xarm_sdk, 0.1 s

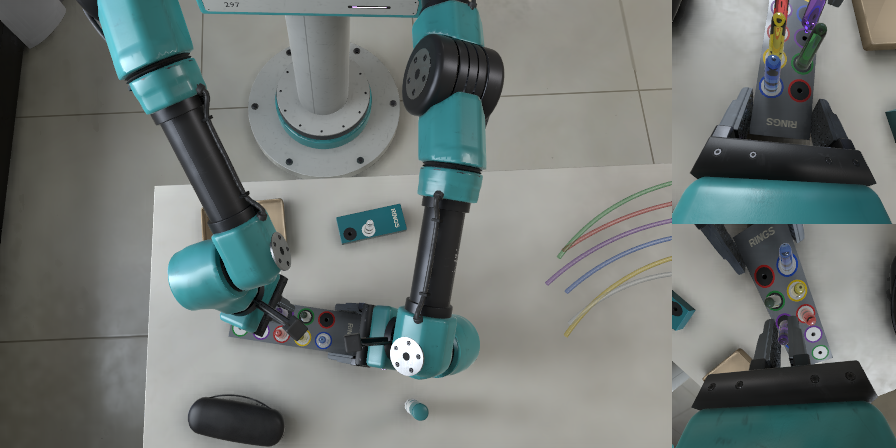R 790 -19 76, 17 40 -90, 93 -36 2, 13. L 819 86 23, -9 -79 -61, -99 12 -1, 70. Camera 853 83 913, -24 -2 -97, -3 100 -1
right.set_servo_cartesian([789.7, -18.8, 76.0, 178.8, -25.6, 69.5])
right.set_gripper_position(117)
left.set_servo_cartesian([818.7, 86.0, 23.3, -179.3, -52.7, -97.4])
left.set_gripper_position(632)

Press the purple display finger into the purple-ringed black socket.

right.set_servo_cartesian([788.7, -17.0, 71.2, 178.8, -25.8, 69.5])
right.set_gripper_position(3)
left.set_servo_cartesian([818.3, 84.9, 15.1, -179.1, -52.5, -97.5])
left.set_gripper_position(497)
